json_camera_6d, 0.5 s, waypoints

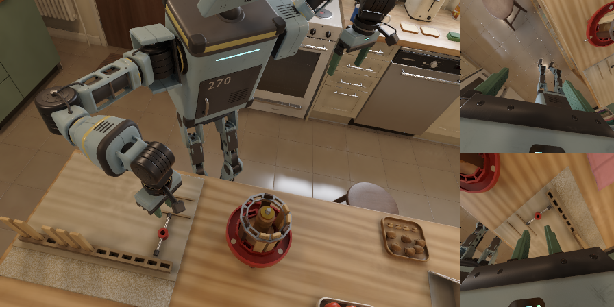R -182 148 752, -9 61 79, -57 61 -54, 30. L 363 -275 874, -9 61 79, -86 35 -37, 110. Base. Camera 986, 9 -61 -79
{"right": {"position": [-0.182, 0.148, 0.752], "rotation": [0.814, 0.498, -0.299, -0.575, 0.613, -0.542], "gripper": 0.030}, "left": {"position": [0.363, -0.275, 0.874], "rotation": [0.497, 0.715, -0.492, -0.863, 0.348, -0.367], "gripper": 0.110}, "base": [0.000, 0.000, 0.000]}

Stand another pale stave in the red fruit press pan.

{"right": {"position": [-0.372, 0.191, 0.767], "rotation": [0.952, 0.285, -0.111, -0.292, 0.740, -0.606], "gripper": 0.029}, "left": {"position": [0.363, -0.275, 0.874], "rotation": [0.497, 0.715, -0.491, -0.863, 0.349, -0.366], "gripper": 0.110}, "base": [0.000, 0.000, 0.000]}
